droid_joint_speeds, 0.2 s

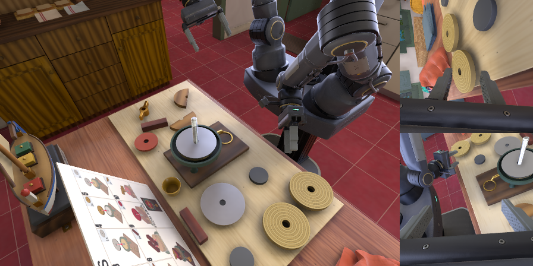R joints 4 3 -5 104 29 79 91, 372 -163 301, 0 75 -66, 96 -19 -22, 110. L joints -14 53 23 142 84 -96 88, 344 210 83, 57 67 -48, -31 -37 -88, 44. Torso joints 502. Camera 807 416 640, -36 -57 -74, -82 57 -4

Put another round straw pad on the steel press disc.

[0.00, 0.00, 0.00, 0.00, 0.00, 0.00, 0.00, 0.00, 0.17, 0.01, -0.09, 0.07, 0.17, 0.09, 0.25, 0.60, 0.000]
